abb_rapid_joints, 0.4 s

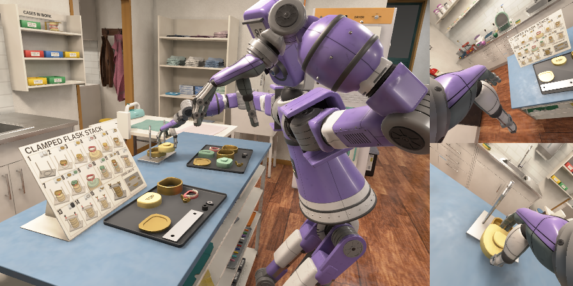R joints 109 72 -97 82 68 -48 39, 567 -484 88, 0 0 -100, 95 -33 0, 71, tips 15 5 124, 24 90 126, 6 90 125, -10 42 56. L joints 82 115 -13 121 114 -86 23, 300 375 407, 0 0 -100, -100 0 0, 96, tips 15 12 123, 21 -106 124, 4 -106 125, -13 -107 122. Torso joints 448. Base. Camera 321 999 536, 0 -96 -28, -100 -2 4
T_ROB_R: MoveAbsJ [109.5,72.4,-97.1,81.6,67.6,-47.5,39.1], vmax, fine, tool0;
T_ROB_R: g_MoveTo 70.7;
T_ROB_R: Set_thumb [14.9,4.6,124.4];
T_ROB_R: Set_index [23.7,90.2,125.6];
T_ROB_R: Set_middle [6.1,90.3,125.4];
T_ROB_R: Set_ring [-9.9,42.2,56.2];
T_ROB_L: MoveAbsJ [81.8,114.8,-13.3,121.4,114.4,-85.5,23.2], vmax, fine, tool0;
T_ROB_L: g_MoveTo 96.0;
T_ROB_L: Set_thumb [15.0,12.0,123.1];
T_ROB_L: Set_index [21.1,-105.6,124.2];
T_ROB_L: Set_middle [4.0,-106.2,125.3];
T_ROB_L: Set_ring [-12.6,-106.9,121.5];
Set_torso [448.4];
Set_base [0.0,0.0,0.0];

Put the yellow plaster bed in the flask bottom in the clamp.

T_ROB_R: MoveAbsJ [106.5,59.9,-93.9,55.4,80.0,-43.8,20.8], vmax, fine, tool0;
T_ROB_R: g_MoveTo 56.2;
T_ROB_R: Set_thumb [17.1,38.8,119.9];
T_ROB_R: Set_index [22.7,72.7,125.3];
T_ROB_R: Set_middle [6.4,72.8,123.0];
T_ROB_R: Set_ring [-9.9,41.4,56.7];
T_ROB_L: MoveAbsJ [82.0,114.9,-13.4,121.4,114.5,-85.6,23.1], vmax, fine, tool0;
